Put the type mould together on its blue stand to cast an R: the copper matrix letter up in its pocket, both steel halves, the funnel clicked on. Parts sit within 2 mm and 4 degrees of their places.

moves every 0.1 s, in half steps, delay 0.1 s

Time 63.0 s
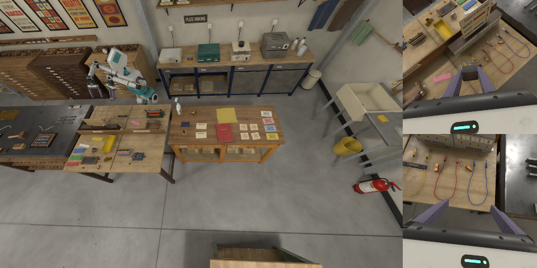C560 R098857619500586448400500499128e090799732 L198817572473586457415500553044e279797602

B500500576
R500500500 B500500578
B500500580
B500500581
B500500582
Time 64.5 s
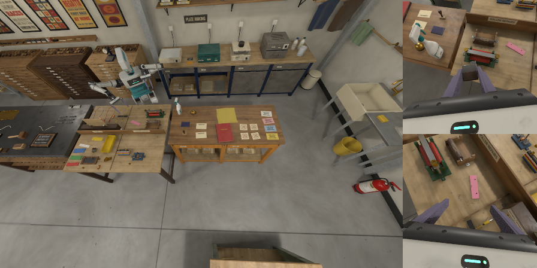C560 R220857558542586471443500418128e123799617 L316817613520586453408500462044e338797695

B501500582
B501500581
B500500580
B500500578
B500500575
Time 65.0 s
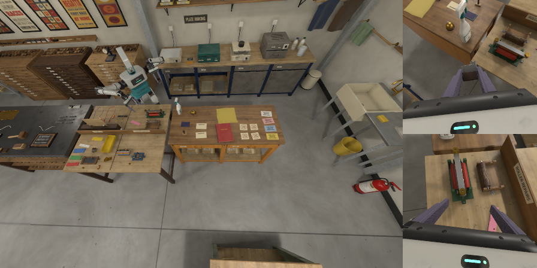C560 R261857564549586484468500405128e155799592 L338817644532586460422500437044e335797733

B500500573
B500500571
B500500568
B500500565
B500500562
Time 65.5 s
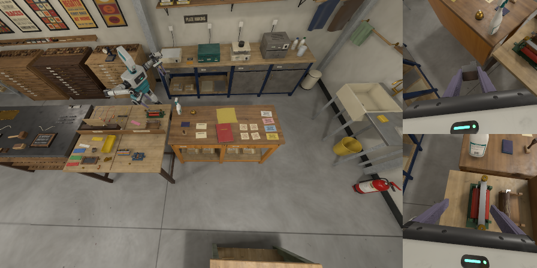C560 R302857584552586499498500400128e189799579 L351817683542586472444500417044e323797764

L500496498 B500500559
B500500556
B500500552
B500500548
B500500545
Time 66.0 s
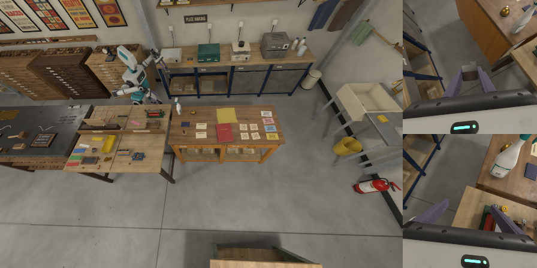C560 R326857605551586510520500402128e217799575 L353817711548586482464500407044e307797786

B500500541
R498500499 B500500537
B500500533
B500500529
L500498498 B500500525
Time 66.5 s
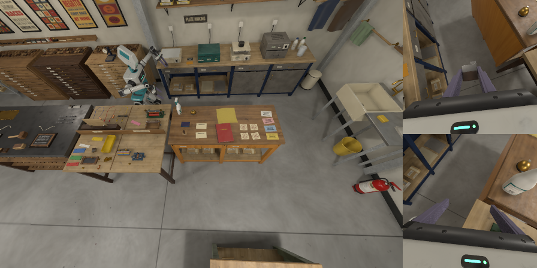C560 R339857621549586517534500406128e237799577 L350817731550586489478500403044e294797798

R500498498 B500500520
B500500516
B500500511
B500500507
hold
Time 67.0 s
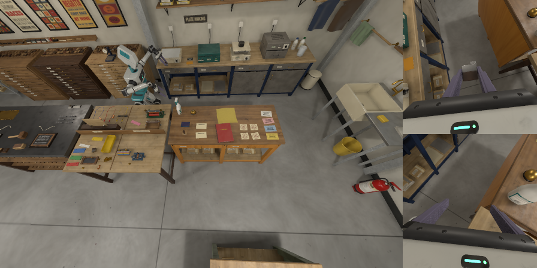C560 R344857629547586521540500408128e246799578 L349817739550586492484500401044e287797804

B503500501
B507500500
B511500500
B516500500
L500498498 B521500500
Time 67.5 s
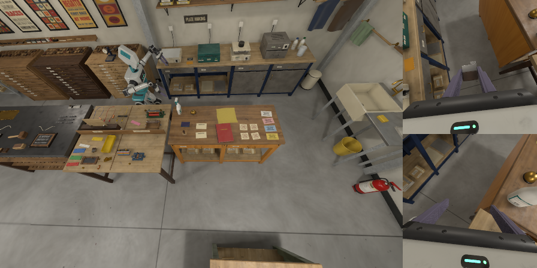C560 R348857629548586521540500408128e249799579 L352817740550586492484500401044e289797804

B525500500
B529500500
B533500500
B537500500
B541500499
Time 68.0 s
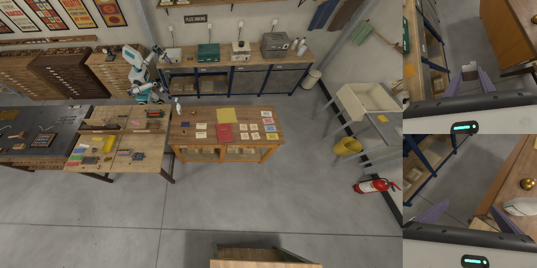C560 R364857629548585521540500408128e264799578 L367817739550586492484500401044e304797803

B545500499
B549500500
B553500500
B556500500
B558500500
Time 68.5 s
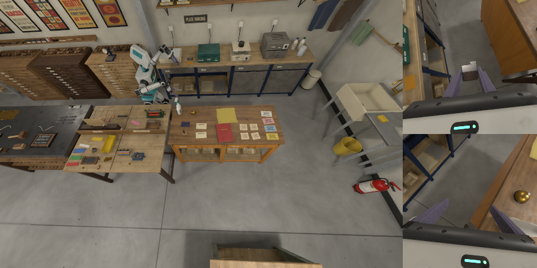C560 R390857628548586521540500408128e289799578 L394817738550586492484500401044e330797803

B561500500
B563500500
B566500499
B568500499
B570500500
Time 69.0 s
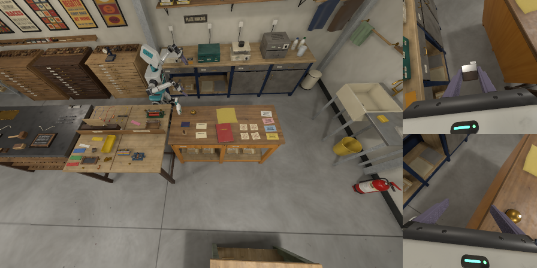C560 R425857627548586521540500408128e323799577 L429817737550586492484500401044e364797802

B571500500
B572500500
B573500500
B574500500
B574500499
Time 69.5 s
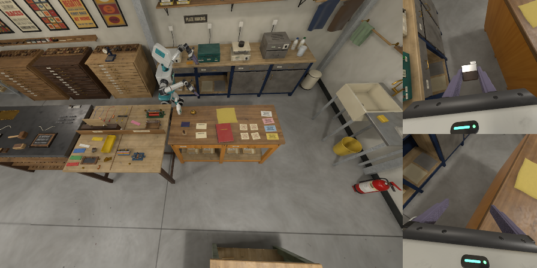C560 R465857626548586521540500408128e363799576 L469817736550586492484500401044e403797801

B574500499
L498496500 B574500500
B573500500
B572500500
B572500500
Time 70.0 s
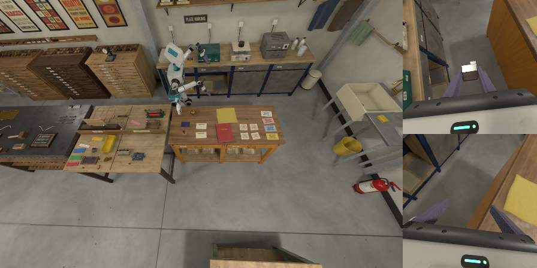C560 R506857625547586521539500408128e404799575 L510817735550586492484500401044e444797800

B570500500
B568500499
B566500499
B565500500
B562500500
